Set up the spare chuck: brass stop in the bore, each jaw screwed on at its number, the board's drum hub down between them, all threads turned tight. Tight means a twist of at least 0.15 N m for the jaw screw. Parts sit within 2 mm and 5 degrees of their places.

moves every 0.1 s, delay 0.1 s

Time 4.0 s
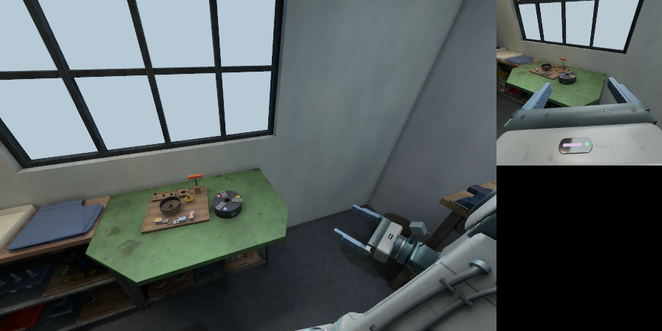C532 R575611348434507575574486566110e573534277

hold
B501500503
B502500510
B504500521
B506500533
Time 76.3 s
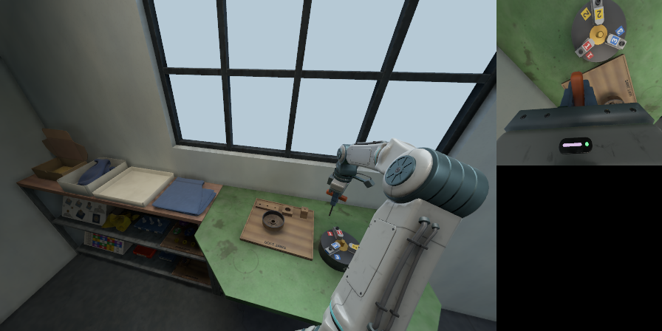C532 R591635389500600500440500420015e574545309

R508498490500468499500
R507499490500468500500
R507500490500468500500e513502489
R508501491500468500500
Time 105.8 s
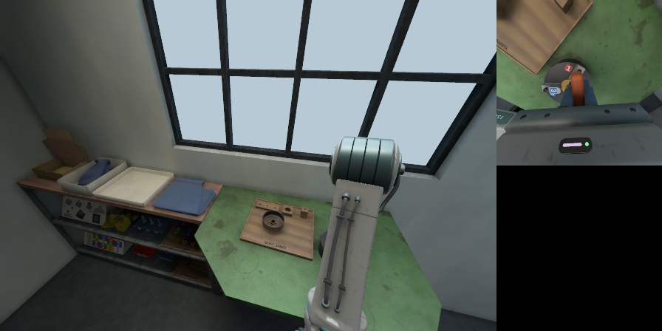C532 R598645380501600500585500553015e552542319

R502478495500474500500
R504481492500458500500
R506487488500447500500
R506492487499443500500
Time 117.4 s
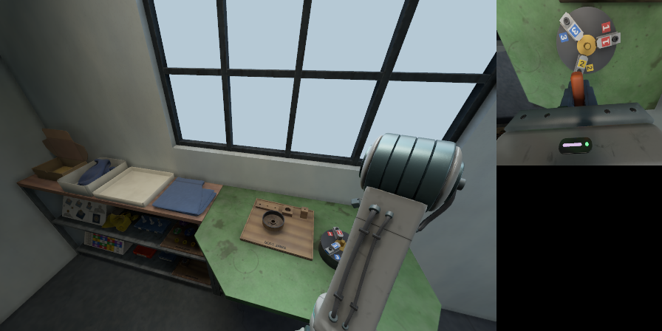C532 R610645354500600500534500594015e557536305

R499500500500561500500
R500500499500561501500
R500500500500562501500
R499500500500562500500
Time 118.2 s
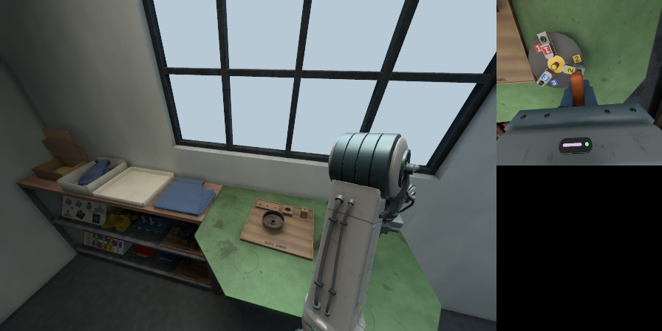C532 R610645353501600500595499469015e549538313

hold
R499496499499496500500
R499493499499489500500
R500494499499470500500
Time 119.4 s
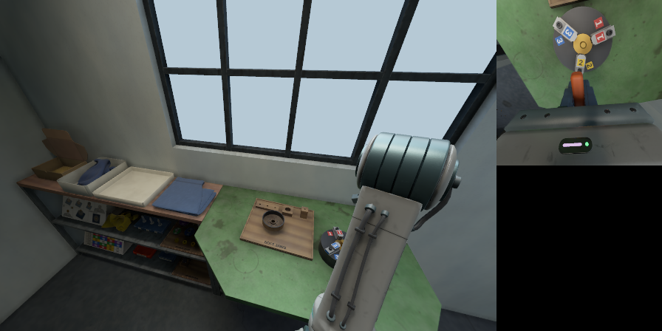C532 R610643353500600500529500596015e556535305

R500499500500439499500
R500500500500439499500
R500500500500439500500
R501500501499439500500
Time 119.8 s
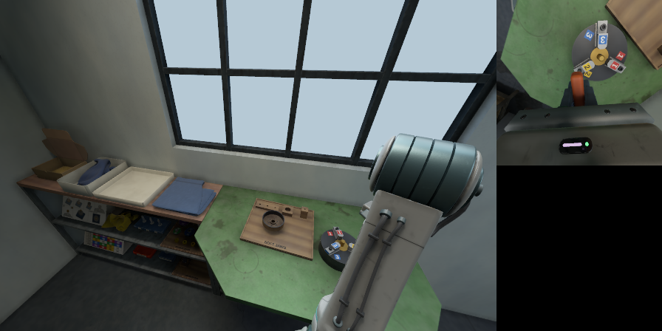C532 R610643353500600500445500584015e559535301

R501499501499439499500
R500500500500439499500
R499500500500439500500e511500490
R500500500500439500500
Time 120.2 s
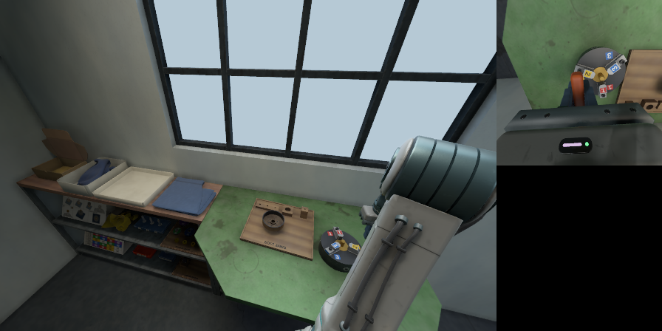C532 R610643354500600500401500511015e562535299

R500500500500439500500
R500500500500439500500
R500500500500439499500
R500500500500439499500
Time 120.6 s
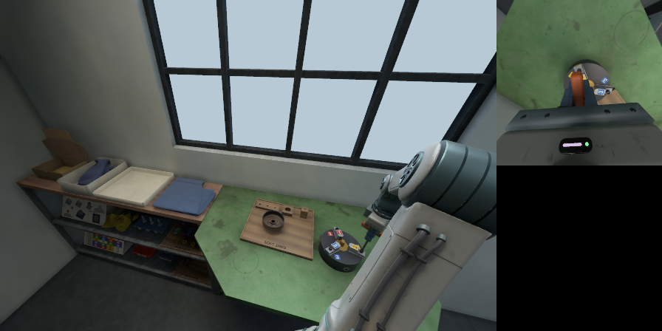C532 R610643354500600500428500431015e567535295

R499500500499439500500
R499500500499439500500
R500500500500443500500
R500501500500463500500
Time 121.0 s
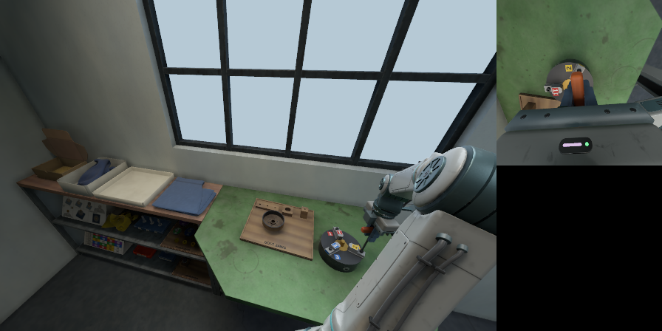C532 R610644354500600500506500400015e570536292

R500502500
R500504501
R500504500500506500500
R500503500501526500500
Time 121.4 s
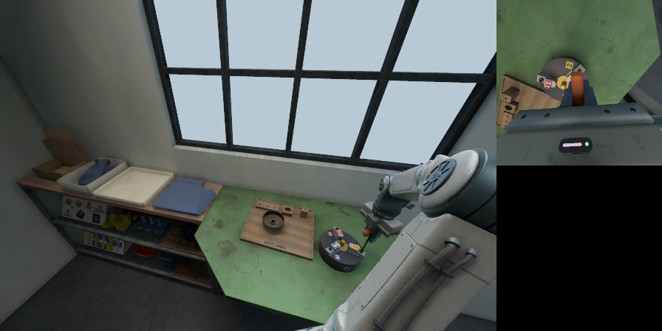C532 R610645354500600500527500404015e573537291

R500501500500548500500
R500500500500559500500
R500500500500561500500
R500500500500562500500e492498506
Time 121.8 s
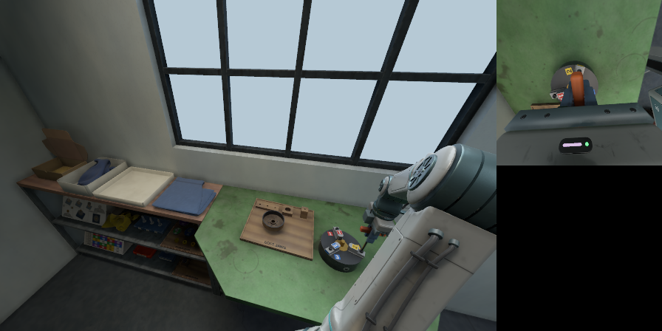C532 R610645354500600500462500408015e570536294

R500500500500562500500
R500500500500561500500
R500500499500561500500
R500500499500562500500
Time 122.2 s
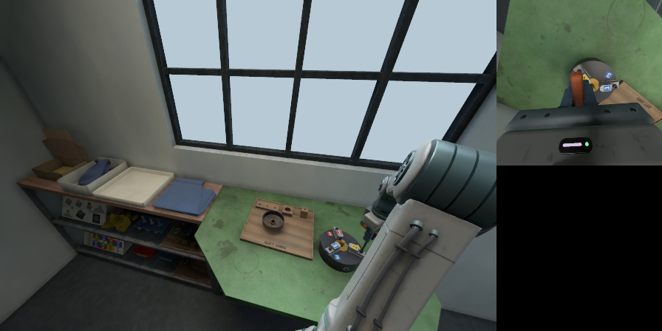C532 R610645354500600500404500471015e566536297

R500500499500562500500
R500500499500562500500
R500500499500561500500
R500500499500561501500
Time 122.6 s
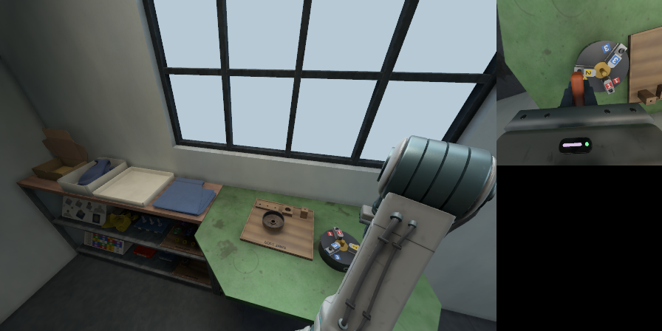C532 R610645354500600500417500556015e562535300

R500500499500562501500
R500500499500562500500
R499500499499562500500
R499500499500561500500
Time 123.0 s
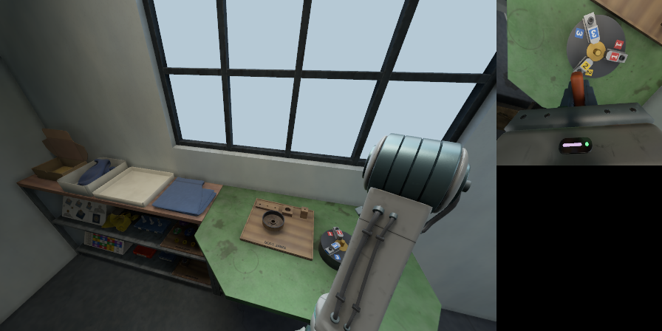C532 R610645353500600500490500600015e558535304

R500500499500561501500
R500500499500562501500e493502508
R500500500499562501500
R499500499499562500500
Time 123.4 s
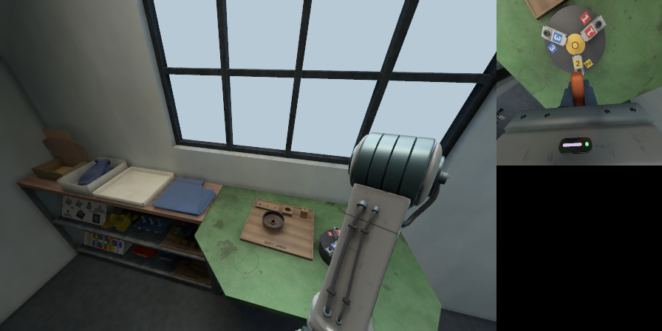C532 R610645353500600501571500571015e554536307

R499500499499562500500
R499500499500562500500
R500500499500557501500
R500500499499537501500
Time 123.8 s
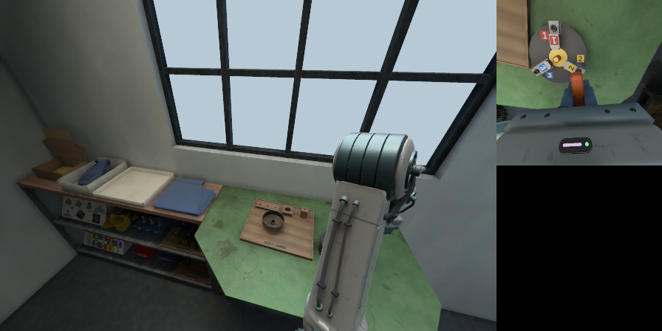C532 R610645353500600501600500490015e550537311

hold
R499500499499502500500
hold
R499499499
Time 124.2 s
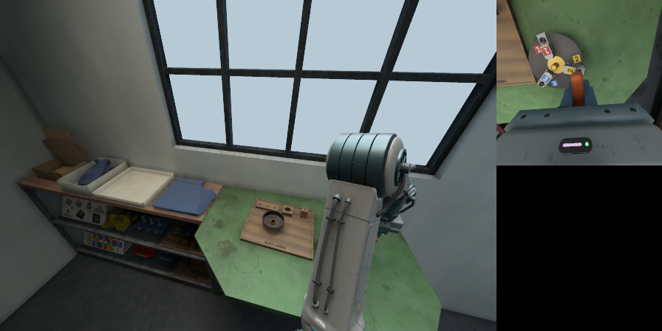C532 R610645354500600501595500468015e548538314

R500496499499496500500
R500493499499489500500
R500494499499469500500
R500498500500451500500
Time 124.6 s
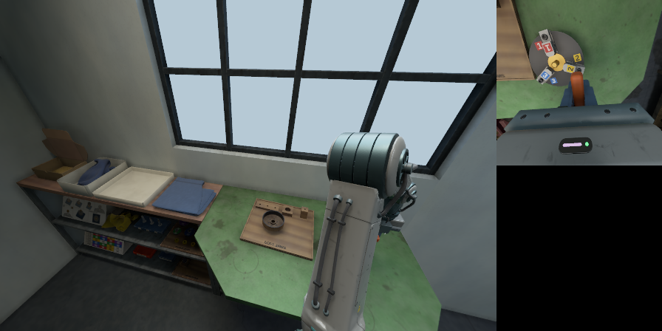C532 R610644353500600500598499479015e548537313

R500500500500441500500
R500500500500439500500
R500499500500439500500
R501499500500440500500
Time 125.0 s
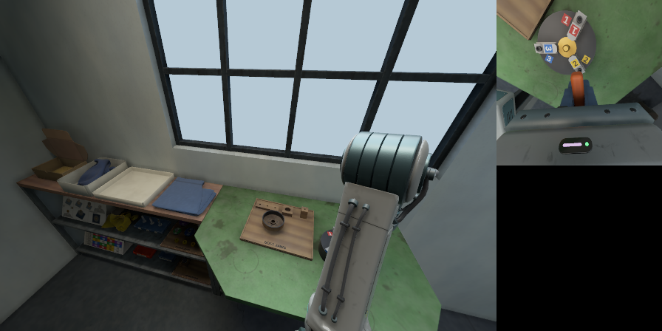C532 R610644353500600500581500558015e552536309

R501499500500439500500
R500500500500439500500
R500500500500439500500e511499489
R500500500500439499500
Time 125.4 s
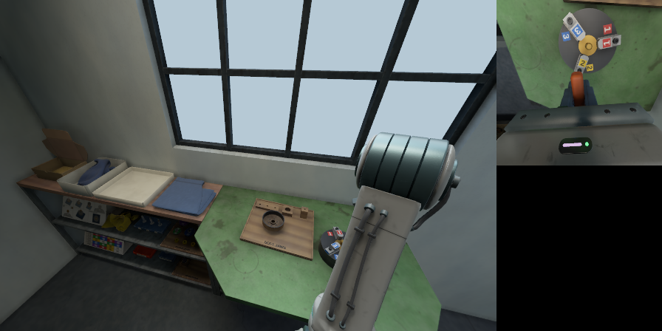C532 R610644353500600500508500600015e556535305

R500500500500439499500
R500500500499439500500
R500500500499439500500
R501500501500439500500
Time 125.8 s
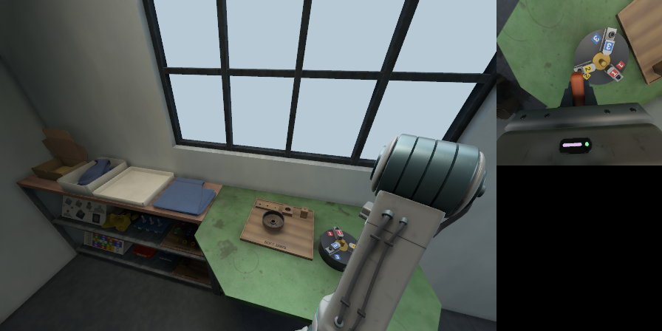C532 R610643353500600500428500570015e560535301

R500500500500439500500
R500500500500439499500
R499500500500439499500
R499500501500439500500
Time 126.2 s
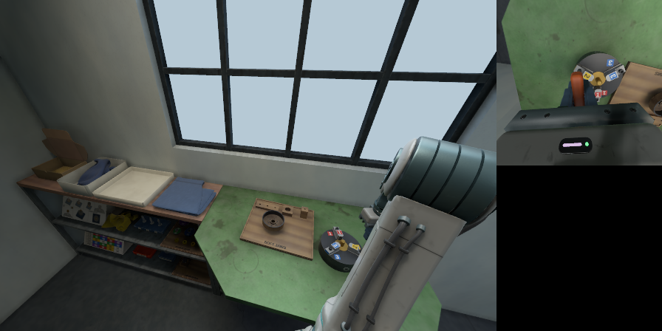C532 R610644354500600500401500490015e563535298

R500500501500439500500e512501491
R501500501500439500500
R500500499500439499500
R499500500500439499500
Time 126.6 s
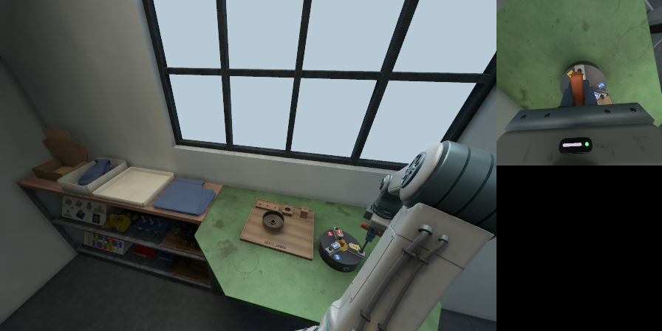C532 R610644354500600500444500417015e567535295

R499500500500439500500
R500500500499443500500
R500501500500463500500
R500502500
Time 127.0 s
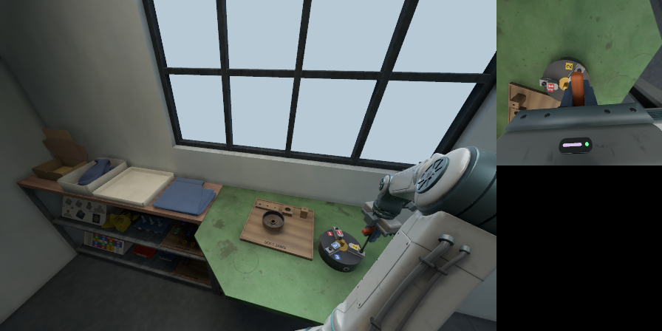C532 R610644354500600500523500403015e571536292

R500503500500499500500
R500504500500506500500
R500503500500526500500
R500501500500547500500
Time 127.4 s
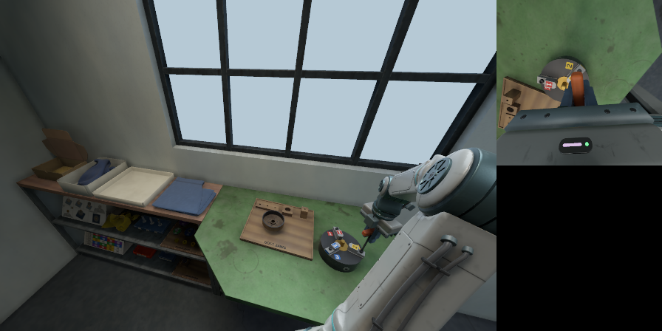C532 R610645354500600500521500402015e572536292

R500500500500559500500
R500500500500561500500
R500500500500562500500
R500500500500562500500
